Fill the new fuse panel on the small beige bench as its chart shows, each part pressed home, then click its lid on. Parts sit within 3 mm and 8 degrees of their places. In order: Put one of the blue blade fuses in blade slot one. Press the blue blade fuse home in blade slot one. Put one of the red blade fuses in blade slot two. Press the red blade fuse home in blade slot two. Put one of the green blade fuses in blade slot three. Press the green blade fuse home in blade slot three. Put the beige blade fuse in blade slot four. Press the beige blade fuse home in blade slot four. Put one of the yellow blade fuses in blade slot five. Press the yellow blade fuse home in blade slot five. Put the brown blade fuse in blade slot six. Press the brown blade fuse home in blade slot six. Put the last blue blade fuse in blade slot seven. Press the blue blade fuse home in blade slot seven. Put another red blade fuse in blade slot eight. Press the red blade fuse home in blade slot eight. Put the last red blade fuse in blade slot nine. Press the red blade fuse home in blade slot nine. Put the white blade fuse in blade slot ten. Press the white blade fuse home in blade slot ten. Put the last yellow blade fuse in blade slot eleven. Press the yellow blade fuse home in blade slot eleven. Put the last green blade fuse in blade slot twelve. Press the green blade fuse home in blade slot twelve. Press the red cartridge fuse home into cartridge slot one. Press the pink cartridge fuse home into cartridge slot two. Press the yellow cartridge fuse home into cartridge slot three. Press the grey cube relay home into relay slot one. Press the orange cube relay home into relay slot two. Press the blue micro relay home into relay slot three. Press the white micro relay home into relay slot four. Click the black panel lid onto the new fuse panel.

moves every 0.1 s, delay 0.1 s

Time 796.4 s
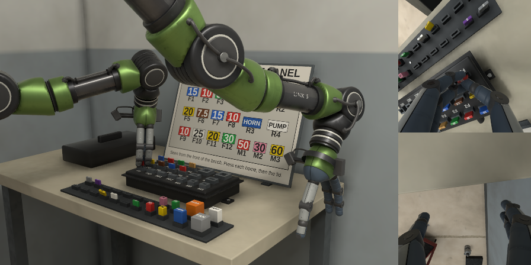C513 R560594457500600500565500576126t500425646i512574647m488574647e502510427 L463580516495597478480521596000t500502642i512493646m488500644e391530477

L497510499
hold
L498508499
L498504498
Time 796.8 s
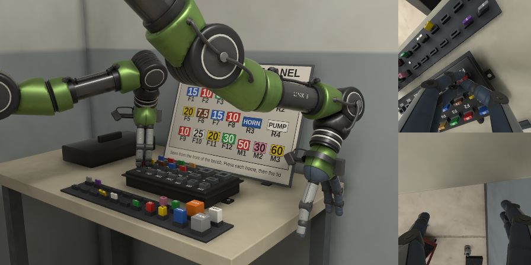C513 R560594457500600500565500576126t500425646i512574647m488574647e502509427 L463580516495597478480521596000t500501641i512492646m488500643e391530477

L498500498
L498499499500500499500
hold
L499500499
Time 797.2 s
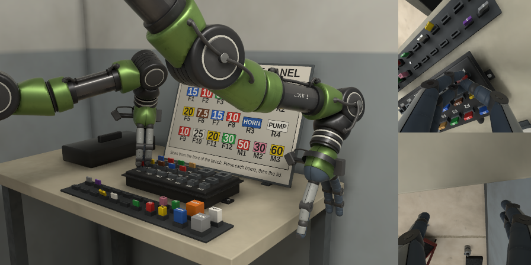C513 R561594457500600500565500576126t500425646i512574647m488574647e502510427 L463579516495597478480521596000t500501641i512492646m488500643e391531477

hold
hold
Lt500490495i500513495m500507496
Lt500499500i500500501m500501500
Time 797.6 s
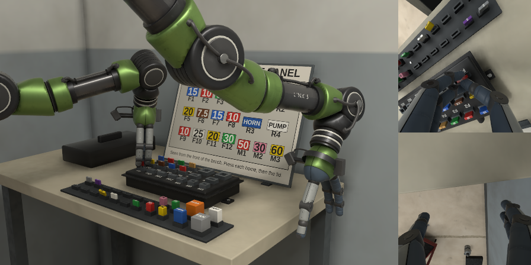C513 R560594457500600500565500576126t500425646i512574647m488574647e502510427 L463579516496597478480521596000t500501641i512491647m488499644e391531477

Lt500501500i500499500m500499500
Lt500503500i500498500m500498500
Lt500503500i500497499m500497500
Li500497499m500497500
Lt500501500
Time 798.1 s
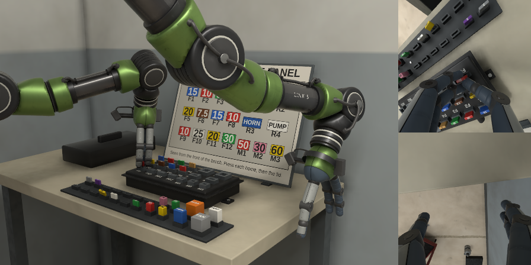C513 R561594457500600500565500576126t500425646i512574647m488574647e502510427 L463580516496597478480521596000t500504642i512488647m488497644e391531476

Lm500498500
Li500499499
Lt500501500
hold
